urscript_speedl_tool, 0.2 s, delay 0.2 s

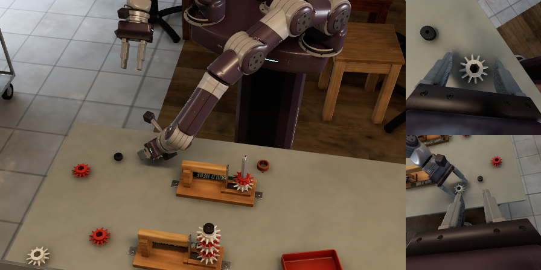R -202 897 1185, -11 72 -68, -99 0 17, 36. L -143 1112 1053, -39 77 51, 79 0 61, 76. Base. Camera 2001, 0 71 71, 100 -1 0

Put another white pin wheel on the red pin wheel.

speedl(in_tool([0.000, 0.000, 0.000, 0.00, 0.00, 0.00]), a=5) # right
rq_move(156) # right
speedl(in_tool([-0.008, 0.008, 0.006, 0.00, 0.00, 0.00]), a=5) # left
rq_move(48) # left
set_base([0.000, 0.000, 0.00])
